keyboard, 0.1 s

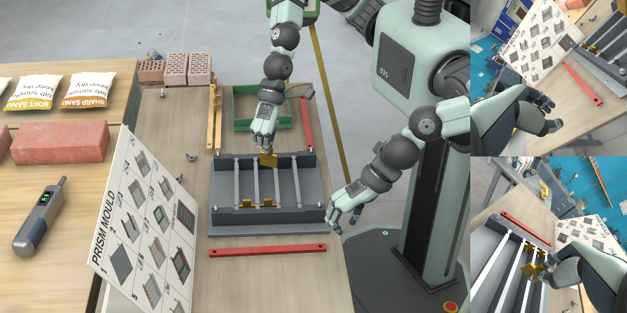R 33 925 1173, -3 100 -2, -41 -3 -91, 0, tips 13 30 104, 14 44 105, 5 38 52, -8 36 47. L 183 917 912, -1 100 0, 98 1 22, 22, tips 13 -22 105, 17 -57 105, 3 -56 105, -11 -57 102. Base. Camera 1065, -3 63 78, 100 5 0

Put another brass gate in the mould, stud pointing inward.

R> d9 s19 q4 L> x1
